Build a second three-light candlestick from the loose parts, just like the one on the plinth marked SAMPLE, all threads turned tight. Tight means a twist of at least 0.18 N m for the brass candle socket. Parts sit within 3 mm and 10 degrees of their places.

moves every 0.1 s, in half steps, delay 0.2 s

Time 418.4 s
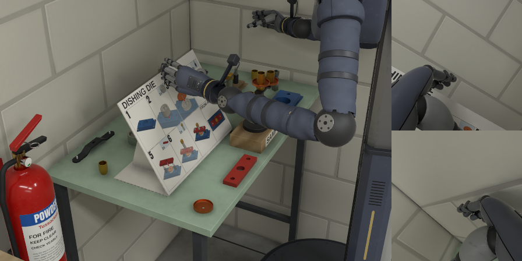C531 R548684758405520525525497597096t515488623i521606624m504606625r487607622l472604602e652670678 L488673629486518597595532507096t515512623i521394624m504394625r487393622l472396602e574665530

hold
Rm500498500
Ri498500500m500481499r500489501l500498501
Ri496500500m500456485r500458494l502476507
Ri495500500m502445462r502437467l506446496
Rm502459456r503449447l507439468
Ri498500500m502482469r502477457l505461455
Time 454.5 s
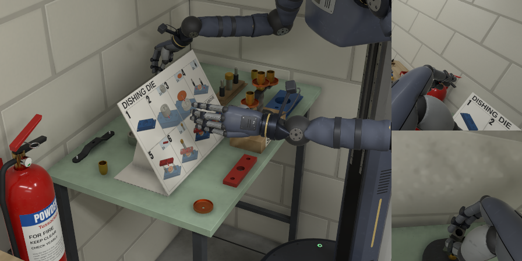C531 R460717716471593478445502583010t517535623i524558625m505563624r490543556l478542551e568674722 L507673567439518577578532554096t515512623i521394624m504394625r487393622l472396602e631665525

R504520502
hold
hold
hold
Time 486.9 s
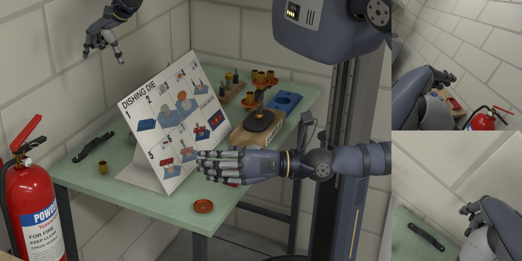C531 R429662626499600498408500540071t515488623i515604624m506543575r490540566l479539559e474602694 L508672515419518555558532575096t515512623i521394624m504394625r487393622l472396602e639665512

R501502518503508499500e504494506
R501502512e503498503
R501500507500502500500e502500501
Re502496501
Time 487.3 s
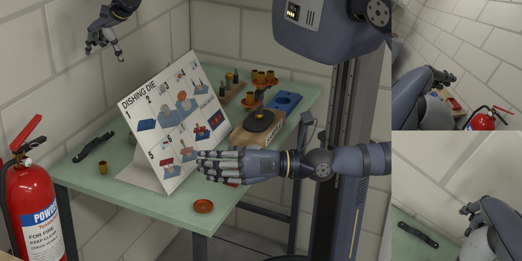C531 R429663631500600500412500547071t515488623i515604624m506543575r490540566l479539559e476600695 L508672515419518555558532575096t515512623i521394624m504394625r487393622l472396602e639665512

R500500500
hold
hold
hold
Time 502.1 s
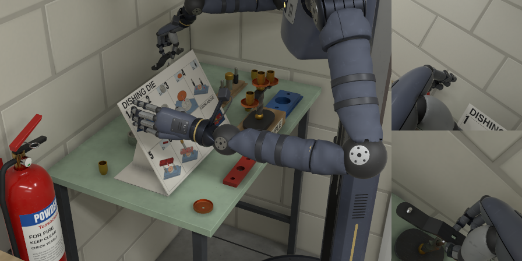C531 R469703724500600500411500546010t515529624i515564625m507545563r490543556l478542551e571653729 L471673568458518589588532535096t515512623i521394624m504394625r487393622l472396602e583665499

R502510500502500500500t502520493i503481493e500498502
R502510500
R500508500
R500508500
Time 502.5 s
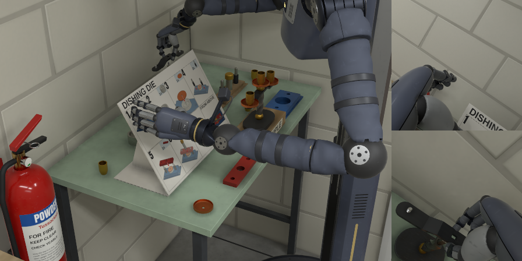C531 R469705724500600501411499546009t515529624i515564625m507545563r490543556l478542551e571654729 L471673568458518589588532535096t515512623i521394624m504394625r487393622l472396602e583665499

R500510500t502521493i503479492
R500510500502500502500
R500510500
R502510500500500500500
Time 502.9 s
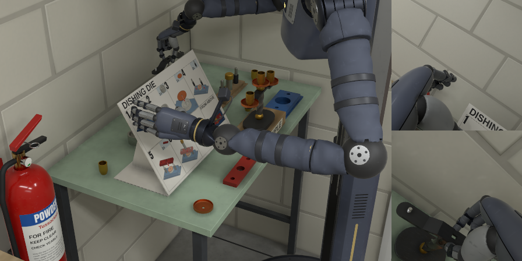C531 R469707724500600501411499546009t515530624i515564625m507545563r490543556l478542551e571654728 L471673568458518589588532535096t515512623i521394624m504394625r487393622l472396602e583665499

R502510500
R500510500
R500510500
R500508500
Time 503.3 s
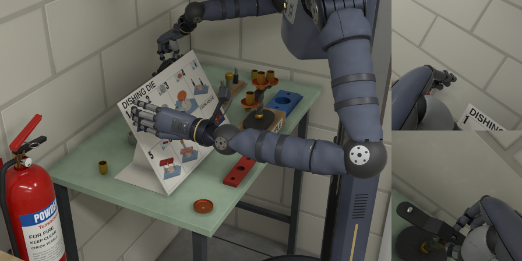C531 R469710724499600501411499546009t515530624i515564625m507545563r490543556l478542551e571655727 L471673568458518589588532535096t515512623i521394624m504394625r487393622l472396602e583665499

R500510498
R500510498
R500510500
R500510500
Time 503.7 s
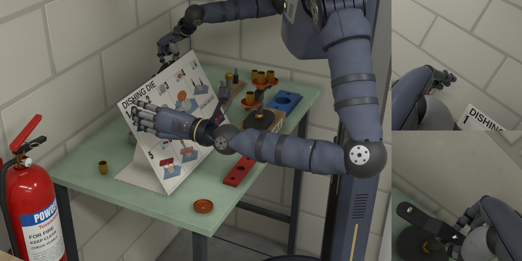C531 R469712724499600501411499546009t515530624i515564625m507545563r490543556l478542551e571656726 L471673568458518589588532535096t515512623i521394624m504394625r487393622l472396602e583665499

R500510500
R500508500
R500508500
R500508500
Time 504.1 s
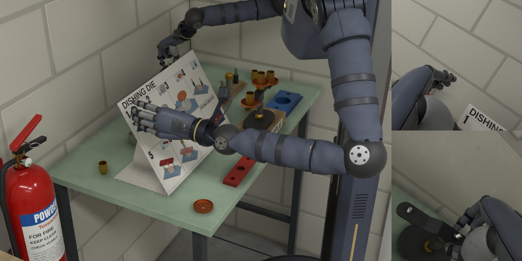C531 R469715724499600501411499546009t515530624i515563625m507545563r490543556l478542551e571657725 L471673568458518589588532535096t515512623i521394624m504394625r487393622l472396602e583665499

R500510500
R500510500
hold
hold
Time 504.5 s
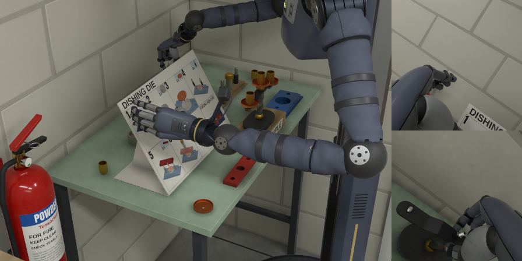C531 R469717724499600501411499546009t515530624i515563625m507545563r490543556l478542551e571658725 L471673568458518589588532535096t515512623i521394624m504394625r487393622l472396602e583665499

hold
R500502500t502517495i503484495
Rt501506499i501494499
Rt500499500i500501500
Rt500498500i500502500
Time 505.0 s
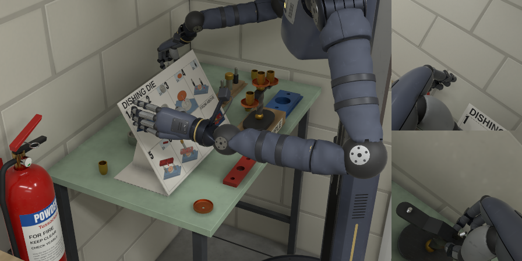C531 R469718724499600502411499546010t515529624i515564625m507545563r490543556l478542551e571659724 L471672568458518589588532535096t515512623i521394624m504394625r487393622l472396602e583665499

hold
hold
Rt500497500i500503500
hold
Rm500500501r500499501l500500501
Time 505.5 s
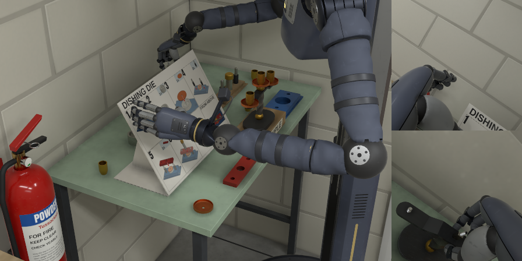C531 R469718724499600501411499546013t515527624i515566626m507545563r490543556l478542551e571659724 L471673568458518589588532535096t515512623i521394624m504394625r487393622l472396602e583665499

Rm500499505r500498504l500499504
Rt500497500i500503500m500499506l500499503
Rm500500506r500499506l501498505
R500498500t500498500m500500507r500499505l500499503
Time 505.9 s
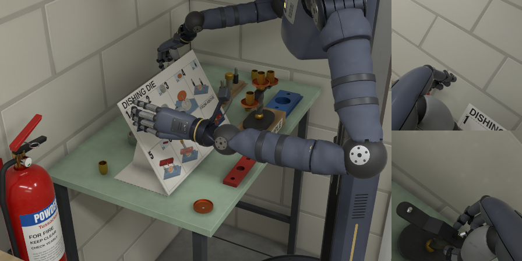C531 R469718724499600501411499546017t515524624i515569626m507544566r490541558l478541553e571659724 L471673568458518589588532535096t515512623i521394624m504394625r487393622l472396602e583665499

Rm500500506r500499504l500500503
R500498500m500499505r500499503l500500502
R502482502m499500504r500500502
R508464503500506502500
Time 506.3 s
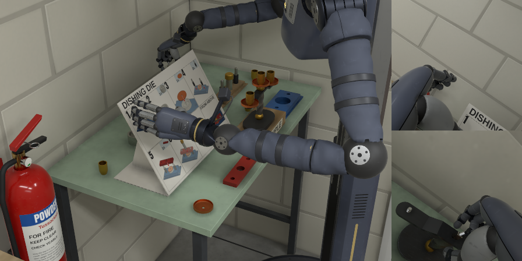C531 R469718724499600501411499546021t515522624i515572626m507543573r490540564l478540557e571659724 L471672568458518589588532535096t515512623i521394624m504394625r487393622l472396602e583665499

R523458514498518504500m500501500l501500501
R540466522497528506500
R553476525497534508500
R561484526497536508500t500499500i500501500m500500499l500499501
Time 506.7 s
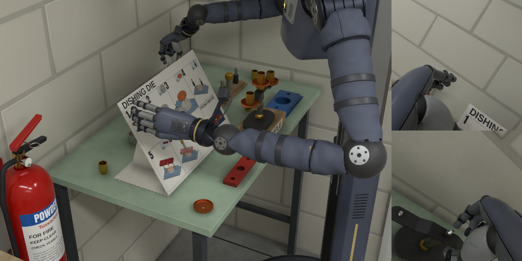C531 R473711726497600501416497554021t515522624i515572626m506544575r490540566l479540559e574657725 L471673568458518589588532535096t515512623i521394624m504394625r487393622l472396602e583665499

R567490525497536508500
R575496525497536508500e569506469
R587500525499536508500
R595504527499536506500
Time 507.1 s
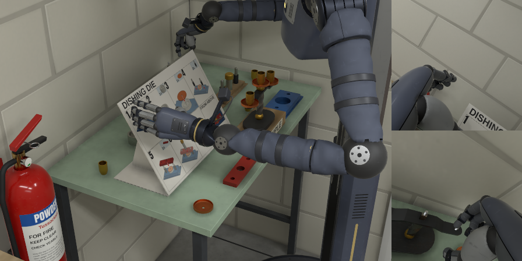C531 R486707732490600500433494574022t515521624i515573626m506544574r490540566l479539560e587659720 L471673568458518589588532535096t515512623i521394624m504394625r487393622l472396602e583665499

R599510524497536506500
R599514524497536508500t500499500e578498438
R599518522499536508500e574494434
R597520522497536508500i499501500
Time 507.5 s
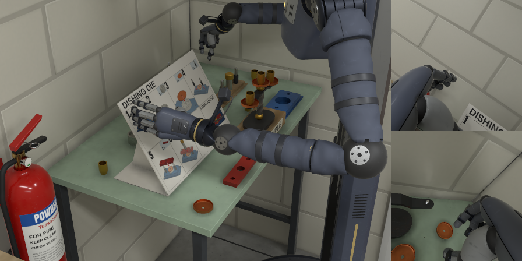C531 R506709737484599501456492589022t515521624i515573626m506544574r490540566l479539560e604660710 L471672568458518589588532535096t515512623i521394624m504394625r487393622l472396602e583665499

R593522521497536508500
R588524519497536508500t500499500
R584526520497536508500i500501500e534498436
R583530522497536506500e526498441
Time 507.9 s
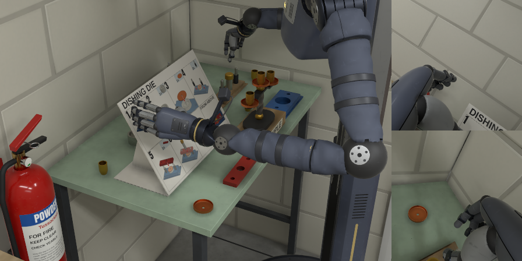C531 R527713742478598504482492598023t515520624i515574626m506544574r490540566l479539560e618659695 L471672568458518589588532535096t515512623i521394624m504394625r487393622l472396602e583665499

R581534522499536506500e518502442
R580536520499536508500t500499500
R579540522497536508500
R579544522497536508500i500501500
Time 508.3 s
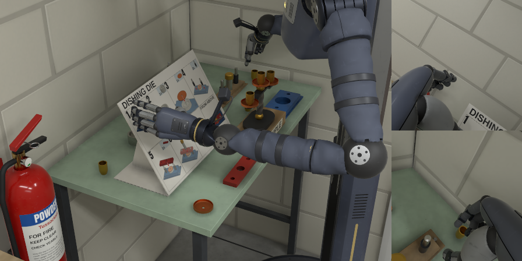C531 R544719747474596508509494599024t515520624i515574626m506544574r490540566l479539560e624659681 L471673568458518589588532535096t515512623i521394624m504394625r487393622l472396602e583665499

R579550522497536508500
R575552523497534508500e498504482
R562546520499528506500e504496504
R550536517500522504500e500500504
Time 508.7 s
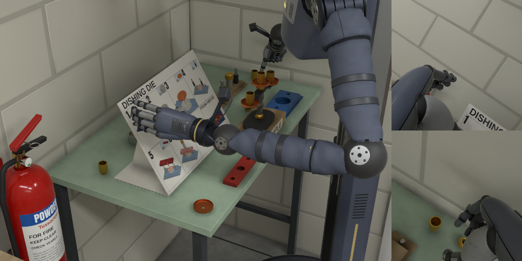C531 R561729752470595513536499593025t515519624i515575626m506544574r490540566l479539560e624661671 L471673568458518589588532535096t515512623i521394624m504394625r487393622l472396602e583665499

R527522509500514502500e496504498
Re496504498
hold
hold
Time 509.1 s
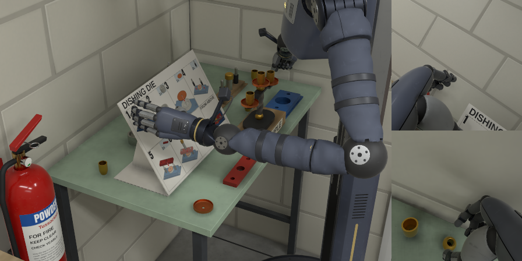C531 R570736755469594517548500588025t515519624i515575626m506544574r490540566l479539560e625661671 L471672568458518589588532535096t515512623i521394624m504394625r487393622l472396602e583665499

R500520500
R500542500
R500542498
R500530498
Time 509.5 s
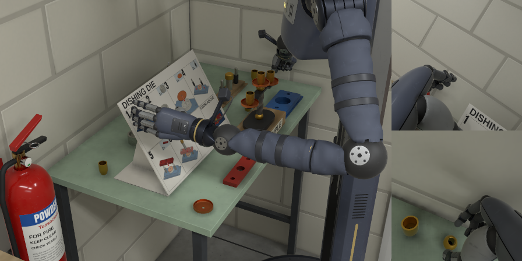C531 R570739755470594517548500588025t515519624i515575626m506544574r490540566l479539560e624662670 L471673568458518589588532535096t515512623i521394624m504394625r487393622l472396602e583665499

R500516500
hold
hold
Rt500504500i500495500
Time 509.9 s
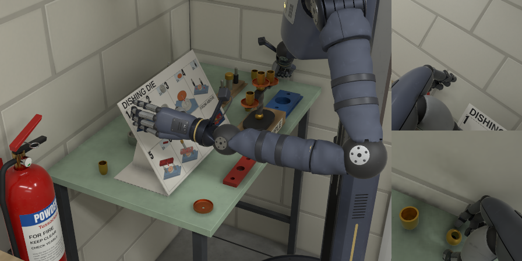C531 R570744755470594517548500588025t515519624i515575626m506544574r490540566l479539560e620665670 L471673568458518589588532535096t515512623i521394624m504394625r487393622l472396602e583665499

Rt500512500i500487500
Rt501505499i501495499
Rt501510498i501490497m500500497r500500498l500501498
Rt501514497i502487496r500500497l501500497
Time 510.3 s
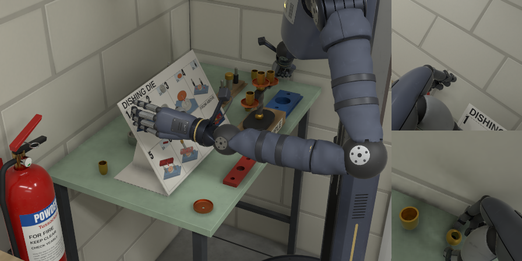C531 R570744755470594517548500588015t515525624i515568626m506544574r490540566l479539560e620665670 L471673568458518589588532535096t515512623i521394624m504394625r487393622l472396602e583665499

Rm500500497l501501497
Rm500500497r500500497l501501497
Rt501512497i501488497m500500497r500500497
Rm500500497l500500498
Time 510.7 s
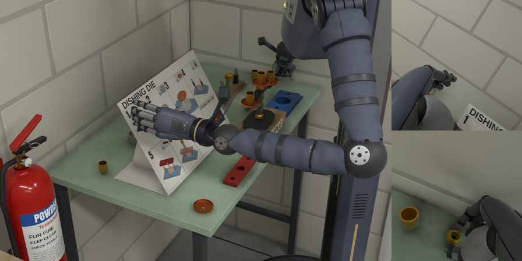C531 R570744755470594517548500588010t515529624i516565625m506544571r490540563l479539557e620665670 L471672568458518589588532535096t515512623i521394624m504394625r487393622l472396602e583665499

R500498500i502487496m500500497r500500497l500500498
R498480498m500500497l500500498
R492456497500498500500m500500497r500501497l500501498
R473438493500494500500t501513496m500500497l500501498
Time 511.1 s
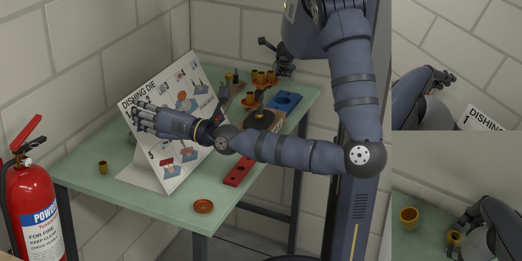C531 R570744755470594517548500588010t515529624i516565625m507544567r491540559l479540554e621665670 L471673568458518589588532535096t515512623i521394624m504394625r487393622l472396602e583665499

R454432487500490500500e518480514
R436434480500486500500m500501498r499501499l500501499
R427440477498484500500
R421444476498482500500
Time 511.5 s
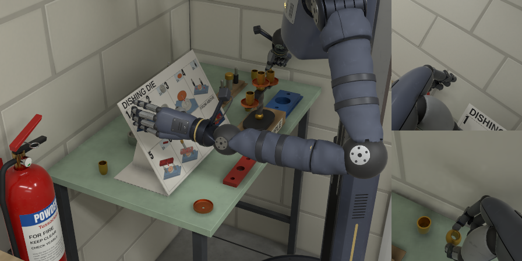C531 R563730753469594515543499590010t515529624i516565625m507544564r491541557l479541552e624661671 L471672568458518589588532535096t515512623i521394624m504394625r487393622l472396602e583665499

R417448476500482500500r500501499e489506531
R415454474500482500500e484508540
R413458475500480500500e485498566
R411466473500480500500e480494578
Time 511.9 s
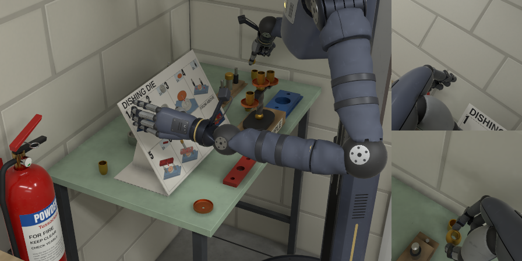C531 R545719747468594511531500595011t515529624i516565625m507545563r490542556l478542551e623662676 L471673568458518589588532535096t515512623i521394624m504394625r487393622l472396602e583665499

R411472473500480500500e466506566
R407474473498478502500e453518549
R407476471498478500500e446522544
R407478471500476500500e442520544
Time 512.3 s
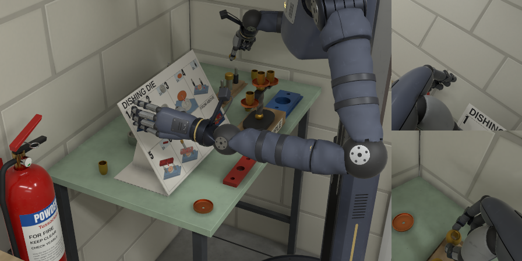C531 R526712741466594506517500599011t515529624i516565625m507545563r490542556l478542551e617662689 L471672568458518589588532535096t515512623i521394624m504394625r487393622l472396602e583665499

R407480471500474500500e440518542
R407482473500474500500e436514541
R405482473500474502500e432512539
R405482473498476502500e427512535
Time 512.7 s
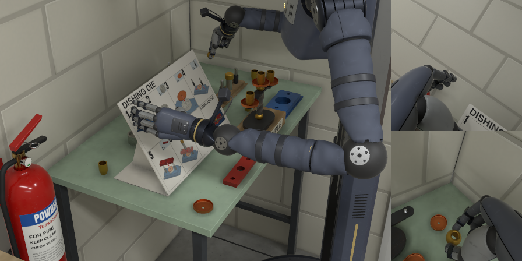C531 R506707734466594500499500600011t515529624i516565625m507545563r490542556l478542551e605667699 L471673568458518589588532535096t515512623i521394624m504394625r487393622l472396602e583665499

R405484473498478500500e423512532
R407484473500480500500e418510526
R409484475500482500500e420508520
R424486480500486500500e431504513
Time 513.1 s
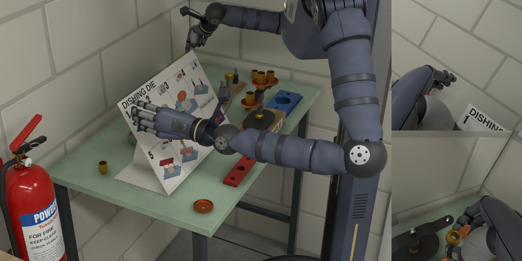C531 R485704729466594493481500598011t515529624i516565625m507545563r490542556l478542551e589670706 L471673568458518589588532535096t515512623i521394624m504394625r487393622l472396602e583665499

R444488486500490500500
R471492493500494502500
R492498497
hold
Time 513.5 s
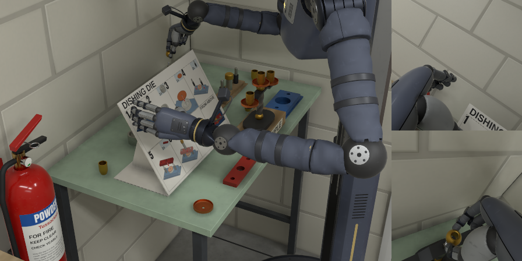C531 R470701725468594491472500596011t515529624i516565625m507545563r490542556l478542551e574671710 L471673568458519589588532535096t515512623i521394624m504394625r487393622l472396602e583665499

Rt502513497i501488497r500501500
hold
R500504500
R500508500
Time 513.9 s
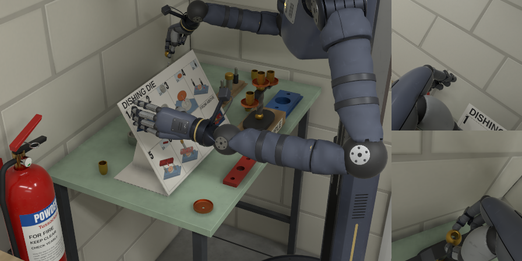C531 R470701724467594490472500596011t515529624i516565625m507545563r490543556l478542551e573671709 L471672568458518589588532535096t515512623i521394624m504394625r487393622l472396602e583665499

R500510500500500498500
R500510500
R500512500
R500512500
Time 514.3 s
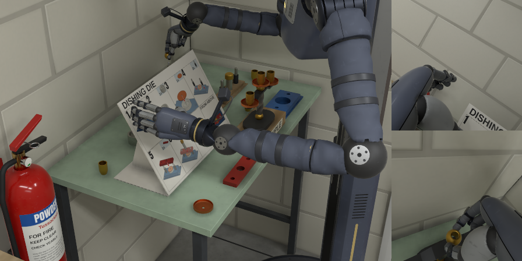C531 R470703724468594490472500596011t515529624i515565625m507545563r490543556l478542551e573671709 L471673568458518589588532535096t515512623i521394624m504394625r487393622l472396602e583665499

R500510500
R500510500
R500512500
R500512500
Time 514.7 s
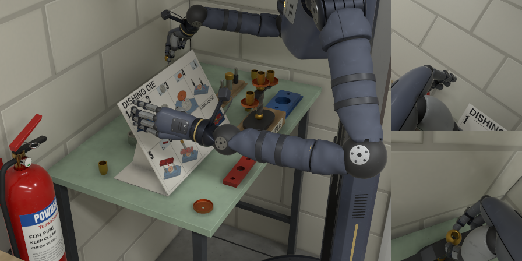C531 R470706724468594490472500596011t515529624i515565625m507545563r490543556l478542551e573672708 L471673568458518589588532535096t515512623i521394624m504394625r487393622l472396602e583665499

R500510500
R502510500
R502512500
R500512500
